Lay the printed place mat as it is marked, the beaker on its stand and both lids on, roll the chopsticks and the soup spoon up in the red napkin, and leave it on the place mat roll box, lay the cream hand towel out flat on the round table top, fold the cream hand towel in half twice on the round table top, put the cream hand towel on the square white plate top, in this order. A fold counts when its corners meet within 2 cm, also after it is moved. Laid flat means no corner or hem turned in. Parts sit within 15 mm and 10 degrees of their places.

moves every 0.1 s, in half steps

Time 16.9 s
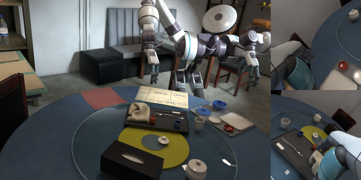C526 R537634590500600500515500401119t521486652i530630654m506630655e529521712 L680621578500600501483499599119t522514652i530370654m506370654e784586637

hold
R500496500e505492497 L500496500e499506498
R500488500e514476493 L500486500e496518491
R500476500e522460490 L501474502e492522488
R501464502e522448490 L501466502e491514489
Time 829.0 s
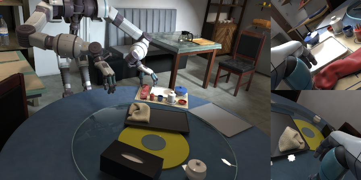C526 R472652569508599488554485417051t521522653i530594654m506594655e338594613 L543687676520598496404520521074t521490653i530395654m506395655e532626796

hold
hold
hold
hold
hold
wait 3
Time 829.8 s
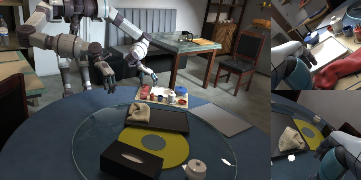C526 R472652569508599488554485417051t521522653i530594654m506594655e338594613 L543687676520598496404520521074t521490653i530395654m506395655e532626796

hold
hold
hold
hold
hold
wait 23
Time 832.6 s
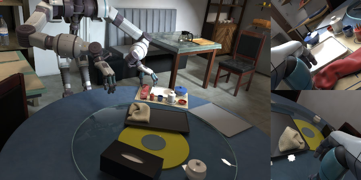C526 R472652569508599488554485417051t521522653i530594654m506594655e338594613 L543687676520598496404520521074t521490653i530395654m506395655e532626796

hold
L497498499
L496498501
L493494500
L489490502
L489482502
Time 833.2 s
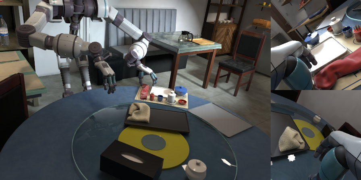C526 R472652569508599488554485417051t521522653i530594654m506594655e338594613 L541686676520598496404520521074t521490653i530395654m506395655e532626795

L492476503
L494470502
L493468500e507486496
L494470494501500502500
L492472488502500503500
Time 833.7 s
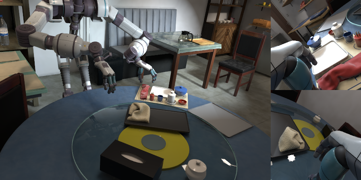C526 R472652569508599487554485417051t521522653i530594654m506594655e338594613 L539678676519598495404520521074t521490653i530395654m506395655e533624795

L491484475503500508500
L488492463501500509500
L488498453502500511500
L487500451503500512500
L486500449503500512500
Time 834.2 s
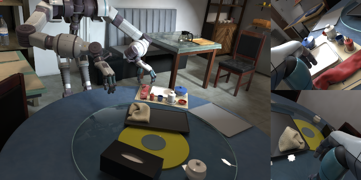C526 R472652569508599488554485417051t521522653i530594654m506594655e338594613 L536676665510599498403510521074t521490653i530395654m506395655e531628786

L486500449503500512500
L486500449503500512500e492512448
L487500451503500512500e493508449
L487504454502500511500e491510453
L490506459501500509500e490510459
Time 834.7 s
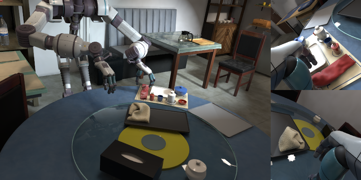C526 R472652569508599488554485417051t521522653i530594654m506594655e338594613 L532677653500600501402499521074t521490653i530395654m506395655e529631772

L492512469500500507500
L495516477
L496522486
L497522492
L499522496
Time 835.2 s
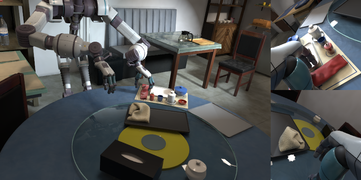C526 R472652569508599488554485417051t521522653i530594654m506594655e338594613 L531681649497600501402497521074t521490653i530395654m506395655e527634767

L499520496
L501516497
L500514500
L501514502
L500512500
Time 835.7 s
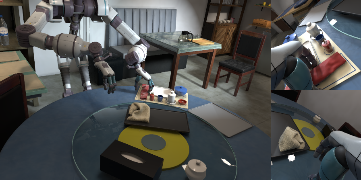C526 R472652569508599488554485417051t521522653i530594654m506594655e338594613 L531686648497600501402497521074t521490653i530395654m506395655e525635767

L500508500
L500506500
hold
hold
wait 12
L498502501
